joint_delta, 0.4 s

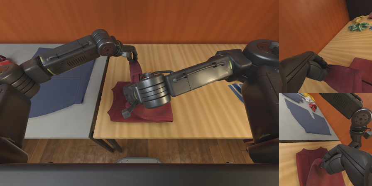R joints 88 25 -95 137 48 -80 81, 355 35 967, -1 0 -100, 83 56 -1, 0, tips 14 37 103, 18 51 106, 2 48 105, -11 45 103, -23 44 92. L joints 74 35 -77 96 62 -51 39, 584 33 967, 0 -25 -97, -88 47 -12, 0, tips 16 -40 101, 18 -52 106, 6 -49 106, -11 -43 102, -23 -45 92. Torso joints 713. Base. Head 0 56. Camera 125 5 1371, 56 0 -83, 0 -100 0

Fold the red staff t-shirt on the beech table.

R500495500497501498501500t505535476i498473487m502489495r500498499l500500500 L499503501501502502498500t503469478i499525488m498514493r500500500 B500502500
